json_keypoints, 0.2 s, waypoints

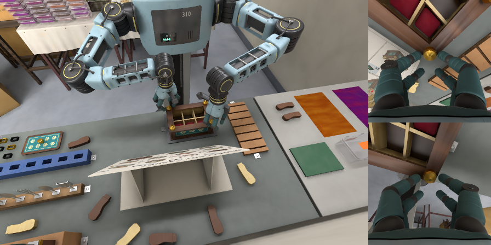R 317 -94 93, -10 -3 -100, 31 -95 0, 31, tips 18 -24 131, 19 24 131, -19 21 131, -19 -21 130. L 463 90 94, 8 6 -100, -63 78 0, 29, tips 19 23 131, 19 -22 131, -19 -18 130, -19 18 130. Base. Camera 840 -119 691, -56 11 -82, 20 98 -1
{"right": {"points": [328.5, -90.1, 212.4, 309.0, -69.1, 93.1, 325.1, -118.0, 92.9], "thumb": [18.0, -24.0, 131.1], "index": [18.6, 23.7, 131.0], "middle": [-18.6, 20.9, 130.7], "ring": [-18.6, -20.7, 130.2]}, "left": {"points": [453.7, 82.4, 213.1, 447.5, 108.9, 93.7, 478.3, 71.0, 93.7], "thumb": [19.1, 22.6, 131.0], "index": [18.6, -22.5, 130.7], "middle": [-18.6, -18.1, 129.7], "ring": [-18.6, 18.3, 129.6]}, "base": [0.0, 0.0, 0.000]}

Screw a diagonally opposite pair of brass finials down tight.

{"right": {"points": [328.9, -91.9, 213.1, 304.6, -78.8, 93.5, 335.2, -119.8, 93.8], "thumb": [19.0, -23.8, 131.1], "index": [18.6, 23.9, 131.0], "middle": [-18.6, 22.9, 131.0], "ring": [-18.6, -23.1, 130.8]}, "left": {"points": [451.4, 84.4, 213.1, 434.5, 106.2, 93.6, 479.6, 83.4, 93.7], "thumb": [19.1, 23.5, 130.9], "index": [18.6, -23.1, 130.6], "middle": [-18.6, -23.0, 131.2], "ring": [-18.6, 23.0, 130.9]}, "base": [0.2, -0.1, 0.000]}
